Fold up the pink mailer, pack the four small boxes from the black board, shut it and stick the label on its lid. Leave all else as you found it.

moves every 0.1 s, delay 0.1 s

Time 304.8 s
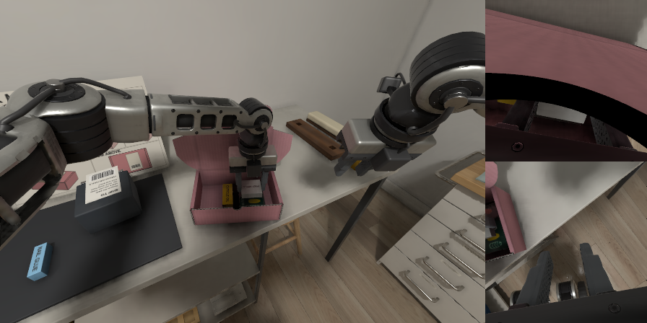C540 R555565321499594535600500502032e621518271 L508602340500600500600500508053e447530304 E500540

L500507500500500500510
L500501500500500500508
hold
hold
L499495500
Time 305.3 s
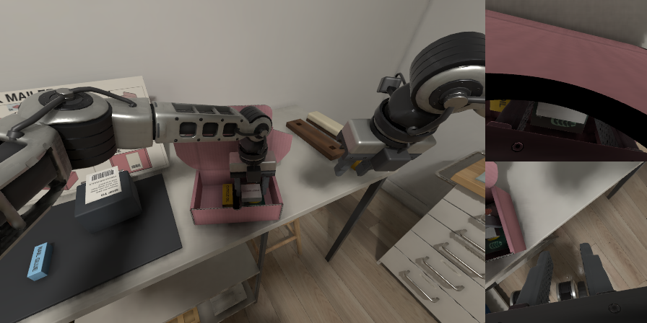C540 R555565321499594535600500502032e621518271 L508604340500600500600500508061e448531304 E500540

L498473500
L495452498
L480451490500498500500e474467496
L462465482500495500483
L449481478500493500500
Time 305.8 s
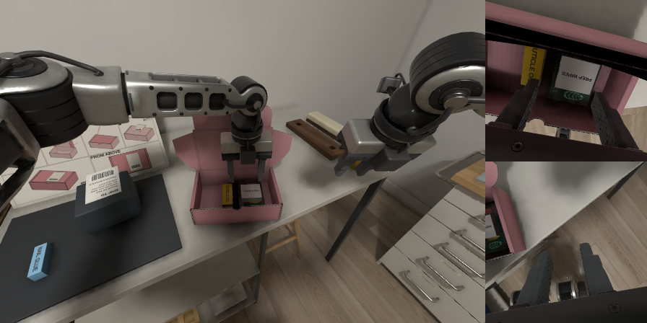C540 R555566321499594535600500502032e620518271 L499585336500600501599500511058e436519302 E500540

L443493475499492500500
L441498474499491500500
L441499473499491500500
L441499473499491501500e446497468
L441499473499491501500e449498463
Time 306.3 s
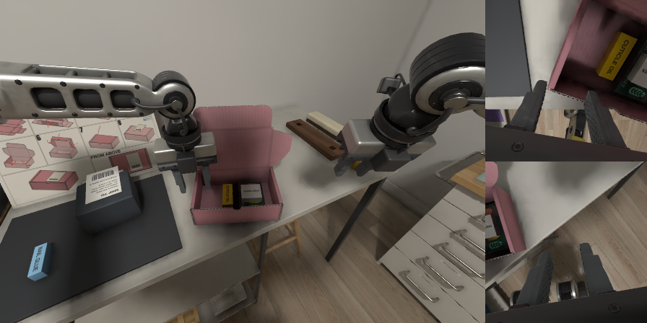C540 R555566321499594535600500502032e621518271 L469583322500600500596499526044e405516289 E500540

L441500473500491500500e451502457
L441500473499491500500
L441500473499491501500
L441500474499491501500
L441501473499491501500
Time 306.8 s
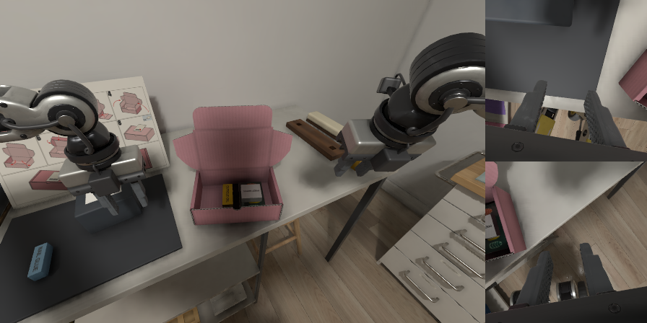C540 R555566321499594535600500502032e621518271 L438582308500600500591499542044e381520262 E500540

L440501473500492501500
L440502473500493500500
L441504473499494500500
L442509474
L446512476
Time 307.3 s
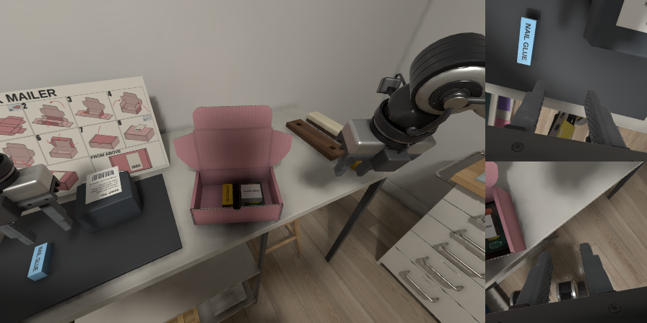C540 R555566321499594535600500502032e621518271 L407583293501600501585499552044e373533229 E500540

L465510484
L486505493
hold
hold
L494524509e500501506
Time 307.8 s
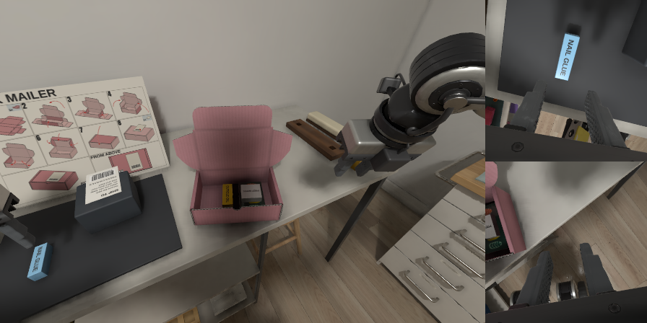C540 R555566321499594535600500502032e621518271 L398586289500600500585500552044e374536221 E500540

L489548516500501500500
L490551513
L496540504
L499523500
L500510500501500501465
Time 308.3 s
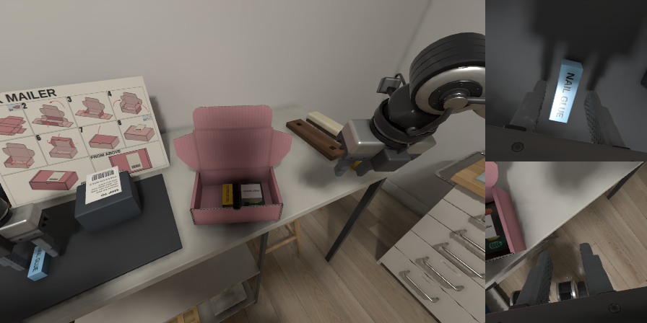C540 R555566321499594535600500502032e621518271 L395607293501600500586500551044e373535227 E500540

hold
L500500500500500500500
hold
L500495500
L500472501
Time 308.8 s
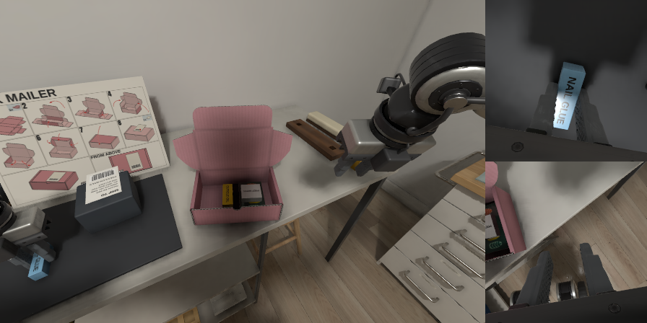C540 R555566321499594535600500502032e621518271 L395606293500600500586500551021e373535227 E500540

L504448502500501500500
L518445509500504500500
L534456517499508500500
L549474525499510500500
L558489529500510500500e509474557
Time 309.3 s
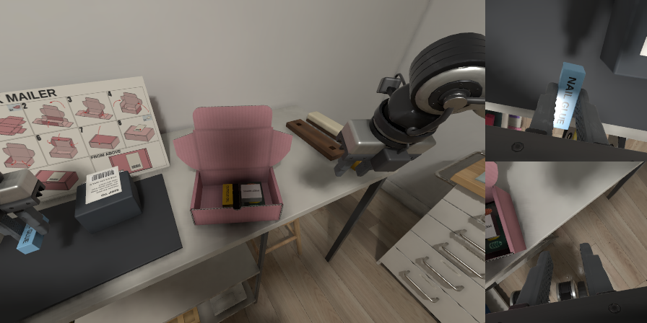C540 R555566321499594535600500502032e621518271 L408584300500600500590500543021e373530237 E500540

L561497530500511500500e515473561
L560497530500511500500
L562498530500510499500
L562498531501510499500
L561499531501511499500e541487554
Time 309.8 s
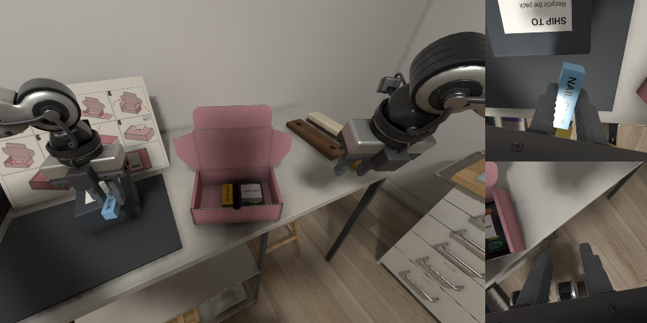C540 R555565321499594535600500502032e620518271 L440582317499600500597501524021e386518270 E500540

L561500531500511499500e546489550
L561501531500510499500
L561503531501509499500
L560510531501506499500
L555516528
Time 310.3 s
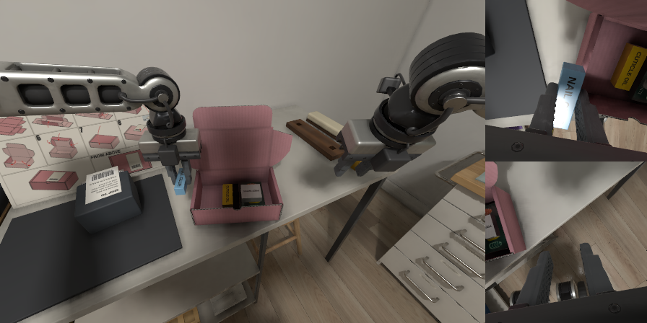C540 R555566321499594535600500502032e620518271 L472584333499600499600501508021e413517294 E500540

L535512518
hold
hold
hold
L500520501
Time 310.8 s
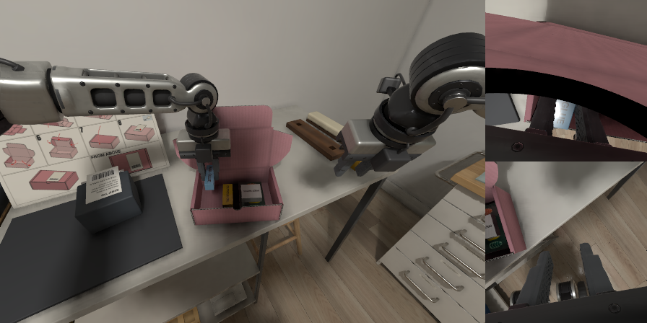C540 R555565321499594535600500502032e621518271 L481587338500600500600500508021e422519298 E500540

L500538500e504516504
L499542500e503517503
L500534501
L500527500
L500520500
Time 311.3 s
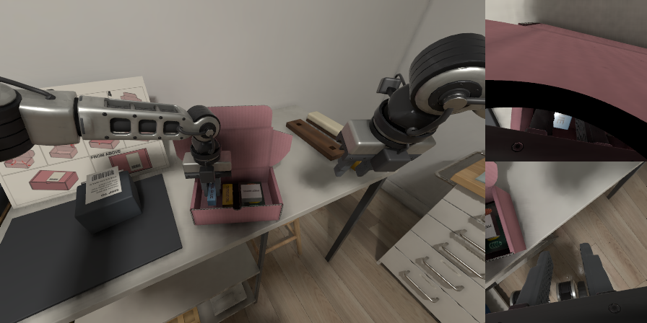C540 R555566321499594535600500502032e621518271 L481605338500600500600500508021e424528300 E500540

L500511500
L500505500500500500510
L500501500500500500507
hold
hold
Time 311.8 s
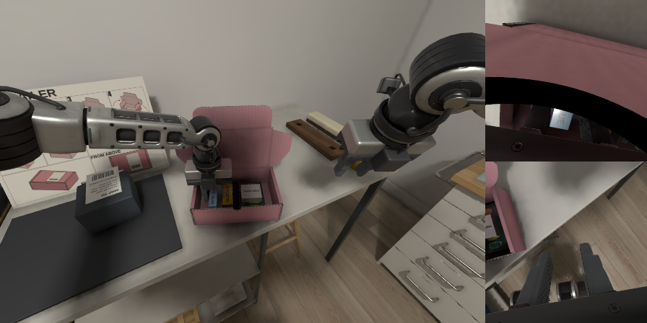C540 R555566321499594535600500502032e621518271 L481609338500600500600500507028e424530300 E500540

L500495500
L500473499
R497500501499502501500 L499449497500499500500
R482501509496514503500 L496441494500494500500
R465503518493527506500 L492447493499488499500
R456503522492533507500 L487459493498478499500e485476489
